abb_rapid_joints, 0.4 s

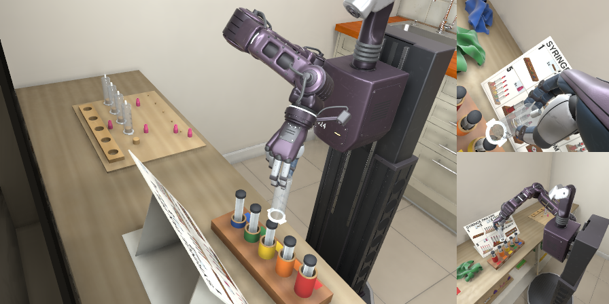R joints 121 2 -96 102 83 -71 81, 425 164 285, 0 -1 -100, 92 40 -1, 26, tips 13 20 104, 20 58 105, 6 59 105, -9 35 47, -18 35 42. Torso joints 631. Base. Camera 874 613 765, -46 -69 -56, -85 52 6
MoveAbsJ [120.6,2.2,-96.4,101.6,82.5,-71.0,81.0], vmax, fine, tool0;
g_MoveTo 26.1;
Set_thumb [13.0,19.7,104.2];
Set_index [20.4,57.9,105.3];
Set_middle [5.5,58.7,105.1];
Set_ring [-8.9,35.4,47.2];
Set_little [-18.4,35.1,42.4];
Set_torso [630.8];
Set_base [0.0,0.0,0.0];

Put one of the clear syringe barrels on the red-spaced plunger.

MoveAbsJ [119.7,-14.4,-93.8,83.2,83.6,-72.9,78.5], vmax, fine, tool0;
g_MoveTo 11.4;
Set_thumb [14.6,38.9,99.0];
Set_index [19.0,49.0,103.2];
Set_middle [5.2,49.0,101.5];
Set_ring [-9.0,35.5,47.1];
Set_little [-18.0,35.1,42.2];
Set_base [0.0,0.1,0.0];
